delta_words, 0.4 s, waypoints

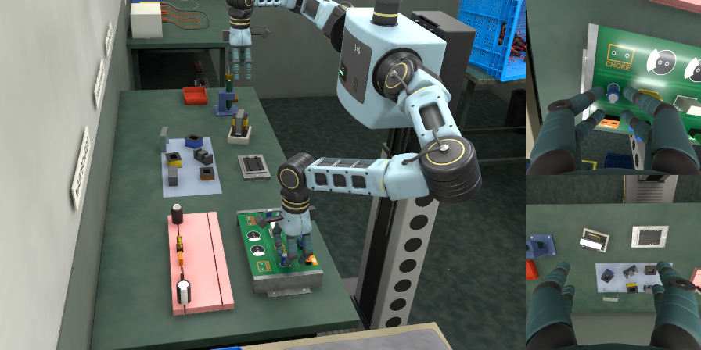R -51 549 1520, 0 100 0, 19 0 -98, 112, tips 19 -66 131, 19 66 131, -19 66 131, -19 -66 131. L 96 762 896, 0 100 -1, -36 1 93, 24, tips 19 20 131, 19 -20 131, -19 -20 131, -19 20 131. Base. Camera 826, 2 52 85, 100 -4 0

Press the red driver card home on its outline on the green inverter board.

R right 0 tipaway 0 L left 61 up 29 near 20 cw 27 open 1t500499500i500501500m500500500r500500499 B500500500
